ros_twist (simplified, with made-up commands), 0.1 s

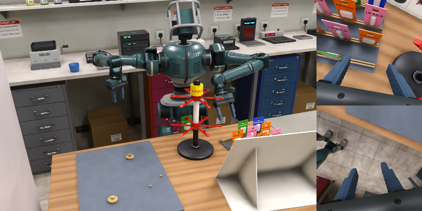R 379 -422 248, -1 1 -100, 70 -72 -1, 46. L 506 157 153, 50 16 -85, 31 -95 0, 72. Base. Camera 1918 -321 907, -90 7 -42, 9 100 -3

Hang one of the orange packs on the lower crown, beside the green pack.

right_twist: {linear: {x: 0.000, y: 0.000, z: 0.000}, angular: {x: 0.00, y: 0.00, z: 0.00}}
right_gripper: {position: 0.046}
left_twist: {linear: {x: 0.204, y: 0.087, z: -0.006}, angular: {x: 0.00, y: 0.00, z: 0.00}}
left_gripper: {position: 0.072}
cmd_vel: {linear: {x: 0.000, y: 0.000}, angular: {z: 0.00}}
